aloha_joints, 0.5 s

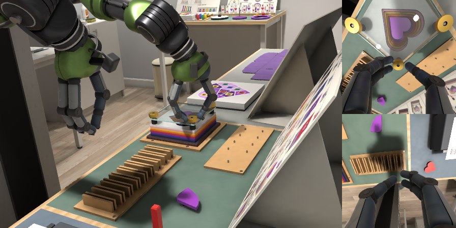R joints 5 -9 105 40 -98 91, 406 -176 172, 0 0 -100, -1 -100 0, 7, tips 0 -13 145, 12 11 146, -12 11 146. L joints -23 -3 85 -36 -66 -108, 454 121 80, -2 -2 -100, 79 62 -3, 25, tips 0 22 145, 12 -20 146, -12 -20 146. Torso joints 827. Base. Camera 850 -637 414, -48 80 -36, 87 49 -8
[-0.407, -0.054, 1.481, -0.635, -1.152, -1.883, 0.19, 0.000, 0.022, 0.145, 0.012, -0.020, 0.146, -0.012, -0.020, 0.146, 0.082, -0.153, 1.841, 0.706, -1.704, 1.587, 0.05, 0.000, -0.013, 0.145, 0.012, 0.011, 0.146, -0.012, 0.011, 0.146, 0.827, 0.000, 0.000, 0.000]

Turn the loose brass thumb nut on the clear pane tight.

[-0.384, 0.158, 1.238, -0.494, -1.863, -0.848, 0.23, 0.000, 0.024, 0.146, 0.012, -0.023, 0.147, -0.012, -0.023, 0.147, 0.082, -0.153, 1.842, 0.706, -1.704, 1.587, 0.05, 0.000, -0.012, 0.145, 0.012, 0.010, 0.146, -0.012, 0.010, 0.146, 0.827, 0.000, 0.000, 0.000]
